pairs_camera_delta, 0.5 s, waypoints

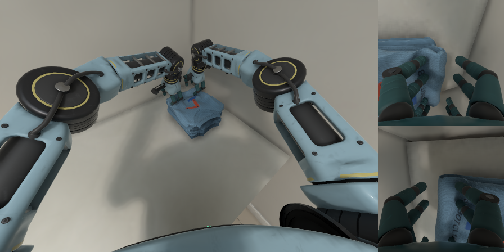R 22 -212 682, -13 31 94, 61 78 -17, 47, tips 18 -32 131, 19 31 131, -19 36 131, -19 -31 131. L -87 -148 627, -12 30 95, -61 -78 17, 48, tips 19 32 131, 19 -32 131, -19 -31 131, -19 31 131. Base. Camera 1276, 0 -63 -77

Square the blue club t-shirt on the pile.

R: position x=-3 y=-5 z=-1 rotation rx=+1.8 ry=-1.4 rz=+0.9 grip=+3 thumb thumb_x=+0 thumb_y=-1 thumb_z=+0 index index_x=+0 index_y=+2 index_z=+0 middle middle_x=+0 middle_y=-3 middle_z=+0 ring ring_x=+0 ring_y=-2 ring_z=+0 | L: position x=-3 y=-5 z=+1 rotation rx=+1.8 ry=-1.2 rz=+0.5 grip=+3 thumb thumb_x=+0 thumb_y=+1 thumb_z=+0 index index_x=+0 index_y=-1 index_z=+0 middle middle_x=+0 middle_y=-2 middle_z=+0 ring ring_x=+0 ring_y=+2 ring_z=+0
